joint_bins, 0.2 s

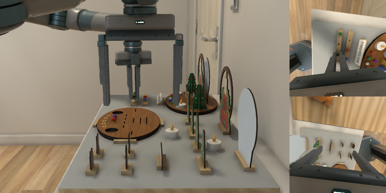R joints 65 72 -58 116 -93 101 -24, 496 -447 176, 0 0 -100, -91 42 1, 128. L joints 77 19 -87 76 -102 85 -43, 691 87 44, 0 0 -100, 99 -17 0, 13. Torso joints 714. Camera 247 -1041 343, 39 89 -24, 92 -40 -2

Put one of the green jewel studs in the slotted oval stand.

128 128 128 128 128 128 128 255 132 126 130 138 130 134 139 0 128
